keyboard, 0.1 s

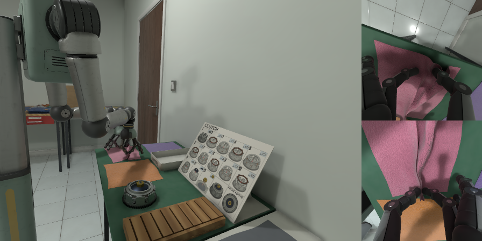R -286 414 1039, 0 100 0, 89 0 46, 0, tips 0 -10 144, 23 77 145, 0 7 145, -23 77 145. L -378 441 1195, 0 100 0, 73 0 68, 26, tips 0 31 144, 23 -97 134, 0 -13 142, -23 -97 134. Base. Camera 458, 1 19 98, 100 -7 0

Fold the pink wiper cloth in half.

R> x1 L> x19 thumb 0 -2 0 index 0 2 1 middle 0 2 0 ring 0 2 2
